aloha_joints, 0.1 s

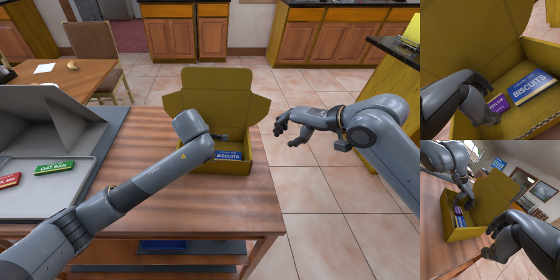R joints 8 56 0 130 68 -65 0, 532 -222 1009, 19 17 -97, 74 62 26, 29, tips 16 24 124, 26 70 124, 6 70 125, -15 70 121. L joints 37 24 -46 104 14 -85 55, 593 25 896, 0 -1 -100, -100 7 -1, 52, tips 16 -12 124, 27 -80 125, 6 -80 125, -16 -80 121. Torso joints 640. Base. Head 0 45. Camera 132 0 1398, 71 0 -71, 0 -100 0
[0.639, 0.424, -0.802, 1.813, 0.250, -1.486, 0.959, 0.54, 0.016, -0.012, 0.124, 0.027, -0.080, 0.125, 0.006, -0.080, 0.125, -0.016, -0.080, 0.121, 0.131, 0.980, -0.007, 2.276, 1.192, -1.128, -0.006, 0.31, 0.016, 0.024, 0.124, 0.026, 0.070, 0.124, 0.006, 0.070, 0.125, -0.015, 0.070, 0.121, 0.640, 0.000, 0.000, 0.000, 0.000, 0.785]

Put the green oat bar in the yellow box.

[0.698, 0.436, -0.760, 1.868, 0.312, -1.581, 0.950, 0.60, 0.016, -0.010, 0.124, 0.027, -0.083, 0.125, 0.006, -0.084, 0.125, -0.016, -0.084, 0.121, 0.130, 0.980, -0.006, 2.277, 1.192, -1.128, -0.006, 0.30, 0.016, 0.024, 0.124, 0.026, 0.070, 0.124, 0.006, 0.070, 0.125, -0.014, 0.070, 0.121, 0.641, 0.000, 0.000, 0.000, -0.001, 0.785]
